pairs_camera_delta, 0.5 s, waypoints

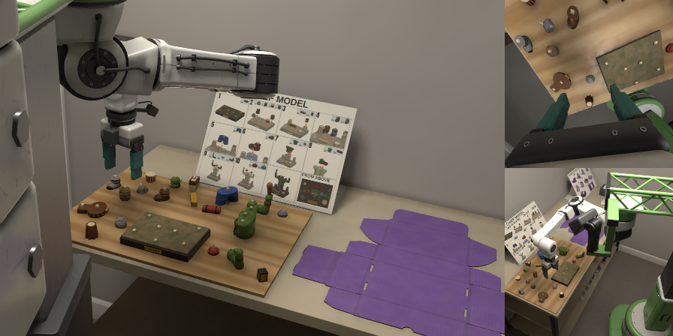R -314 1 1450, -7 90 43, 83 29 -47, 76. Base. Camera 1651, 7 -90 -43

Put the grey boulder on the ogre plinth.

position x=-11 y=+98 z=+34 rotation rx=-0.1 ry=-0.9 rz=-0.5 grip=-27 | base forward=+0 left=+0 turn_left=+0.0
